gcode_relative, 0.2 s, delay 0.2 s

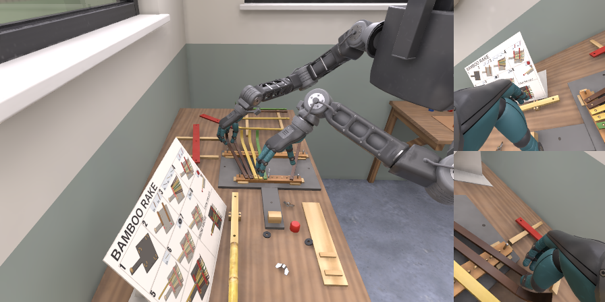R 572 -335 33, 1 0 -100, 100 -4 1, 17, tips 15 31 125, 24 62 125, 6 63 125, -10 40 66. L 548 60 161, 0 0 -100, -100 0 0, 96, tips 15 12 123, 21 -106 124, 4 -106 125, -13 -107 122. Base. Camera 904 669 650, -26 -80 -54, -95 31 0

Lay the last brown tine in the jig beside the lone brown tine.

T1 G91 G1 X0.0 Y-0.1 Z0.4 A0.0 B0.0 C0.0 S16.8
